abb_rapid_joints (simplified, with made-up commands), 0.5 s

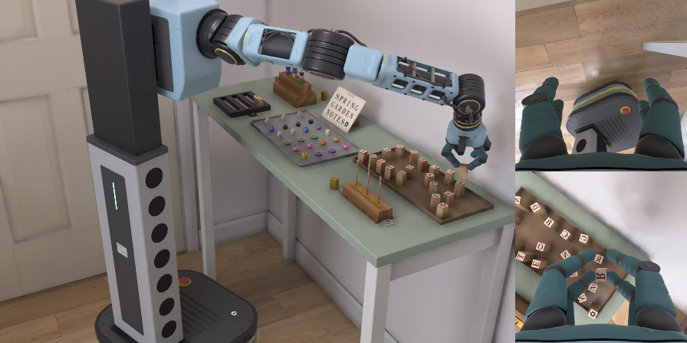R joints 40 100 -68 54 141 -63 14, 342 -718 931, 45 13 -88, 29 -96 1, 14, tips 19 -15 131, 19 15 131, -19 15 131, -19 -16 131. L joints 15 48 -103 63 -155 14 45, 145 377 465, 0 0 -100, 87 -49 0, 112, tips 19 66 131, 19 -66 131, -19 -66 131, -19 66 131. Torso joints 695. Base. Camera -977 -1303 1626, 64 61 -47, 69 -73 -1
T_ROB_R: MoveAbsJ [40.1,99.9,-68.2,54.0,141.4,-62.7,14.4], v10, fine, tool0;
T_ROB_R: g_MoveTo 13.9;
T_ROB_R: Set_thumb [18.6,-15.1,131.0];
T_ROB_R: Set_index [18.6,15.0,130.7];
T_ROB_R: Set_middle [-18.6,15.1,131.0];
T_ROB_R: Set_ring [-18.6,-15.7,131.5];
T_ROB_L: MoveAbsJ [15.5,48.2,-102.5,62.7,-155.0,14.3,44.6], v10, fine, tool0;
T_ROB_L: g_MoveTo 111.7;
T_ROB_L: Set_thumb [18.5,66.1,131.0];
T_ROB_L: Set_index [18.6,-66.1,131.0];
T_ROB_L: Set_middle [-18.6,-66.1,131.0];
T_ROB_L: Set_ring [-18.6,66.1,131.0];
Set_torso [694.9];
Set_base [0.0,0.0,0.0];

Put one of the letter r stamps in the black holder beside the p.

T_ROB_R: MoveAbsJ [35.7,116.2,-66.1,96.7,139.6,-46.3,25.7], v400, fine, tool0;
T_ROB_R: g_MoveTo 14.1;
T_ROB_R: Set_thumb [18.6,-14.7,131.2];
T_ROB_R: Set_index [18.6,15.3,130.9];
T_ROB_R: Set_middle [-18.6,11.6,129.6];
T_ROB_R: Set_ring [-18.6,-12.2,130.0];
T_ROB_L: MoveAbsJ [15.5,48.2,-102.5,62.8,-155.0,14.4,44.7], v10, fine, tool0;
Set_base [0.0,-0.1,0.0];
